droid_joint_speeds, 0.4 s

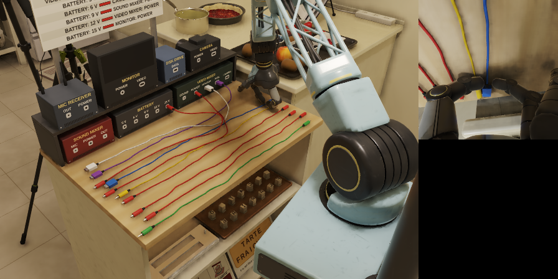R joints 29 52 -22 92 17 32 -34, 578 -557 8, -2 -19 -98, 93 -36 5, 14, tips 0 -20 158, 30 125 157, 0 18 160, -30 124 157. Torso joints 492. Camera -56 687 832, 48 -65 -59, -81 -59 0

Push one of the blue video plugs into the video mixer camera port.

[0.01, 0.02, 0.01, -0.01, 0.00, -0.01, 0.00, 0.90, 0.000, 0.000, 0.000, 0.000, 0.000, 0.000, 0.000, 0.000, 0.000, 0.000, 0.000, 0.000, 0.000]
